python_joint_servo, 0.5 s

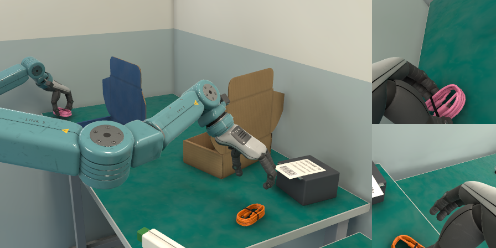R joints 84 39 -65 70 34 -87 100, 695 -385 915, 27 10 -96, 34 -94 0, 61, tips 15 9 125, 21 85 126, 4 85 125. L joints 22 52 10 88 38 -73 18, 518 572 825, 0 0 -100, -90 -44 0, 34, tips 15 -21 124, 21 -70 126, 4 -70 125. Torso joints 230. Base. Camera 105 -1059 1374, 48 80 -35, 86 -52 0
right.servo_j([1.468, 0.681, -1.127, 1.219, 0.589, -1.525, 1.749])
right.gripper.move(0.061)
right.move_thumb(0.015, 0.009, 0.125)
right.move_index(0.021, 0.085, 0.126)
right.move_middle(0.004, 0.085, 0.125)
left.servo_j([0.389, 0.902, 0.180, 1.541, 0.670, -1.269, 0.307])
left.gripper.move(0.034)
left.move_thumb(0.015, -0.021, 0.124)
left.move_index(0.021, -0.070, 0.126)
left.move_middle(0.004, -0.070, 0.125)
torso.move(0.230)
base.move(0.000, 0.000, 0.000)

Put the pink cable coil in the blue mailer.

right.gripper.move(0.062)
left.servo_j([0.462, 0.985, 0.196, 1.755, 0.817, -1.485, 0.297])
left.gripper.move(0.019)
left.move_thumb(0.017, -0.041, 0.120)
left.move_index(0.020, -0.056, 0.122)
left.move_middle(0.004, -0.065, 0.124)
